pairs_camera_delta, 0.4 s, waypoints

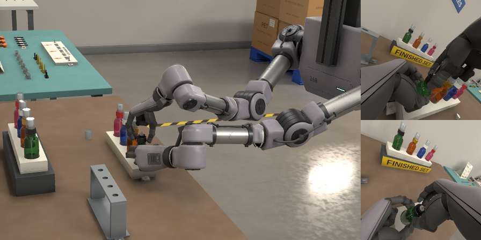R -120 53 1757, -5 94 34, -91 -18 37, 38, tips 15 20 124, 23 73 125, 5 72 125, -11 40 65, -27 37 59. L -119 94 1767, -27 -1 96, 96 -5 27, 31, tips 15 -23 124, 22 -69 125, 5 -70 126, -12 -43 56, -28 -40 51. Base. Camera 787, 5 -94 -35

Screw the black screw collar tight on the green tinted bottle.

R: position x=+0 y=+0 z=-1 rotation rx=+2.4 ry=-45.9 rz=-16.6 grip=-2 thumb thumb_x=+0 thumb_y=+0 thumb_z=+0 index index_x=+0 index_y=+0 index_z=+0 middle middle_x=+0 middle_y=+1 middle_z=+0 ring ring_x=+0 ring_y=+0 ring_z=+0 little little_x=+0 little_y=+0 little_z=+0 | L: position x=+0 y=+0 z=+0 grip=-15 thumb thumb_x=+7 thumb_y=-50 thumb_z=-27 index index_x=-2 index_y=+29 index_z=-11 middle middle_x=+0 middle_y=+27 middle_z=-13 ring ring_x=+0 ring_y=+0 ring_z=+0 little little_x=+0 little_y=+0 little_z=+0
